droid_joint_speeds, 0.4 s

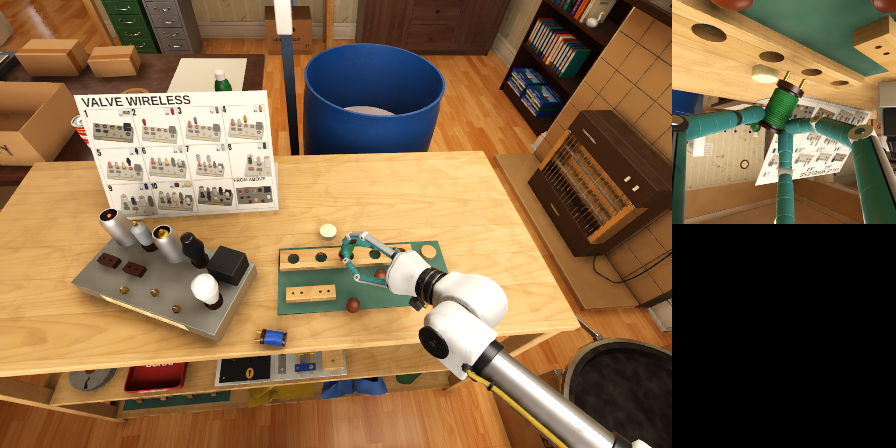R joints 101 119 -115 127 85 -15 -74, 488 -536 98, 87 20 -44, 0 91 41, 15, tips 0 -28 199, 3 5 198, -5 5 198. Torso joints 330. Base. Camera 185 -302 674, 50 -33 -80, -50 -87 4

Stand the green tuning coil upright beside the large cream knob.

[0.68, 0.20, -0.40, -0.16, 0.68, -0.18, -1.68, 0.90, 0.000, 0.000, 0.000, 0.000, 0.000, 0.000, 0.000, 0.000, 0.000, 0.000, 0.000, 0.000, 0.000]
